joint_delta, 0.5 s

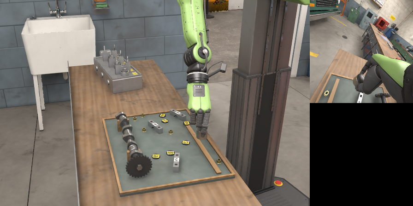R joints -57 92 81 -7 115, 345 -616 1018, 0 1 -100, 88 -47 -1, 16, tips 16 26 124, 16 68 125, 7 45 63, -10 43 56. Torso joints 920. Base. Camera 1157 -1141 1562, -82 37 -43, 42 91 -1

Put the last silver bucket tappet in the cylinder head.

R480500370587566485t501516496i502483495m500500500r500500500 B500500500
